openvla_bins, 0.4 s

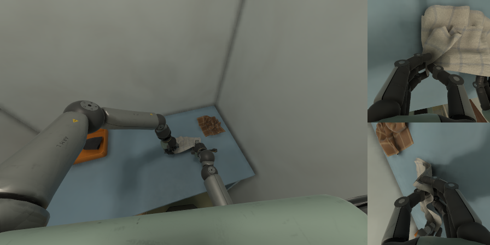R 84 157 878, -12 -6 99, 10 99 7, 0, tips 0 -6 145, 23 -4 144, 0 10 150, -23 -5 144. L -73 176 869, 15 58 80, 98 -21 -4, 0, tips 0 6 143, 23 -2 144, 0 -12 148, -23 -5 145. Base. Head -6 53. Camera 1649, 0 -60 -80

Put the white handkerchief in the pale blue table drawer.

131 153 124 129 128 128 0 128 128 128 128 128 128 128 128 128 128 128 128 131 153 124 125 119 135 1 128 128 128 128 128 128 128 128 128 128 128 128 128 128 128 128 128
